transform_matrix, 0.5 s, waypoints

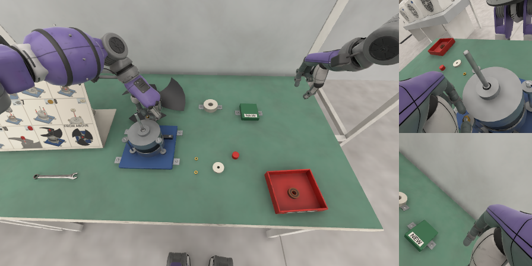R 530 -268 202, 0 0 -100, 97 23 0, 22, tips 15 21 124, 15 73 126, 7 43 74, -10 40 66. L 479 207 89, -3 8 -100, 43 90 6, 6, tips 18 -32 106, 18 -62 108, 6 -44 73, -10 -40 66. Base. Head 4 55. Camera 115 5 537, 57 4 -82, 8 -100 0
right matrix: -0.228 0.974 0.000 0.530 0.974 0.228 -0.003 -0.268 -0.002 -0.001 -1.000 0.202; gripper: 0.022; thumb: 0.015 0.021 0.124; index: 0.015 0.073 0.126; middle: 0.007 0.043 0.074; ring: -0.010 0.040 0.066
left matrix: -0.904 0.427 -0.028 0.479 0.424 0.903 0.078 0.207 0.058 0.059 -0.997 0.089; gripper: 0.006; thumb: 0.018 -0.032 0.106; index: 0.018 -0.062 0.108; middle: 0.006 -0.044 0.073; ring: -0.010 -0.040 0.066
base: 0.000 0.000 0.000
head: 0.075 0.962

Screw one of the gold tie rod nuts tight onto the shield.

right matrix: -0.228 0.974 0.000 0.530 0.974 0.228 -0.003 -0.268 -0.003 -0.001 -1.000 0.202; index: 0.015 0.072 0.126; middle: 0.007 0.044 0.073
left matrix: -0.866 -0.495 -0.071 0.479 -0.497 0.867 0.018 0.210 0.053 0.051 -0.997 0.090; thumb: 0.018 -0.031 0.107; index: 0.018 -0.062 0.107; middle: 0.006 -0.044 0.074
